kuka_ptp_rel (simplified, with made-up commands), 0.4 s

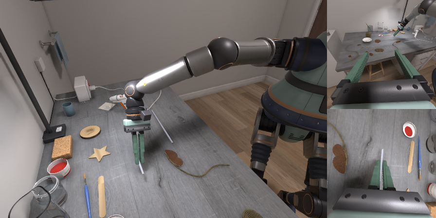R joints 105 26 125 59 86 72 -133, 503 -570 43, 46 23 -86, 70 -68 20, 6. L joints 24 24 0 128 -98 79 -12, 420 85 227, 38 -89 -26, -89 -42 15, 80. Torso joints 217. Camera 832 -319 507, -76 -35 -55, -39 92 -5

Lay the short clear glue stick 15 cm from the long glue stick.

R: PTP_REL {A1 0.40, A2 0.22, A3 -0.41, A4 -0.15, A5 -0.28, A6 0.43, A7 0.15}
R: GRIP(0.5)
